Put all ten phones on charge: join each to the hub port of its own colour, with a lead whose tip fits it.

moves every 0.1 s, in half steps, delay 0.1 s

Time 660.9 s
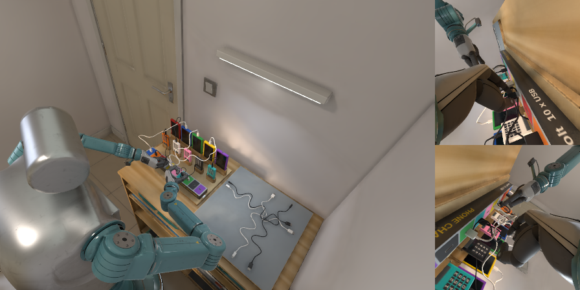C545 R480725429561523576422500563011t517528607i518565608m506543574e514695323 L452740454565548559430507571002t511465623i516441626m506455563e338692440

hold
L496514502
hold
hold
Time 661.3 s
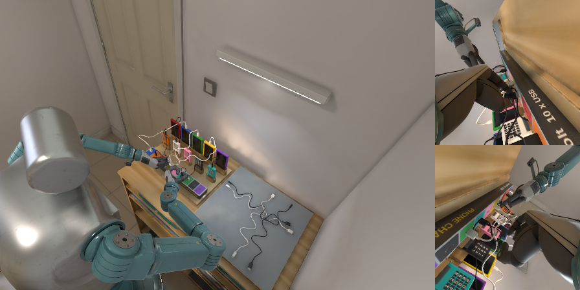C545 R480725428561523576422500563011t517528607i518565608m506543574e514695323 L453740454565548559430507571001t510464623i517440626m506455563e338693440

hold
L494512506493500496500
L491512506485500490500
L491512506485498490500
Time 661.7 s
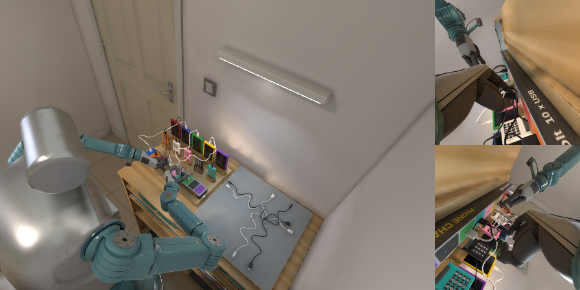C545 R480725428561523576422500563011t517528607i518565608m506543574e514695323 L453740454567547557431512571001t510463623i517440626m506455563e338693439

L491512506490498493500
hold
L494512506
hold
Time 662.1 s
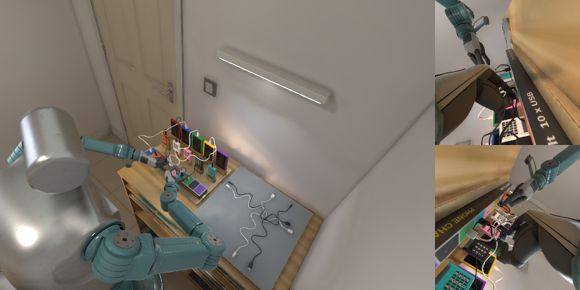C545 R480725428561523576422500563011t517528607i518565608m506543574e514695323 L452741454570547554432520570000t509462622i517439626m506455563e337694438

hold
L494512506494500498500
L493514507490500493500
L492514509490500493500
L494514508493498496500
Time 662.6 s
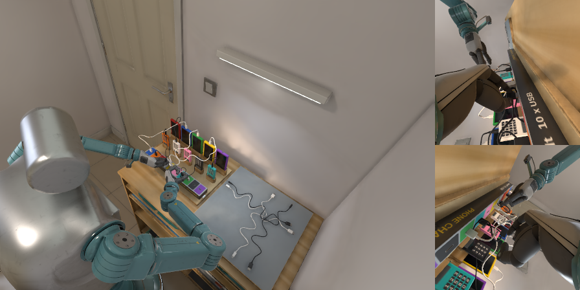C545 R480725428561523576422500563011t517528607i518565608m506543574e514695323 L452741454571546553433525570000t509462622i517439626m506455563e337694438

L494512508496498499500i504531486
L494512506
hold
hold
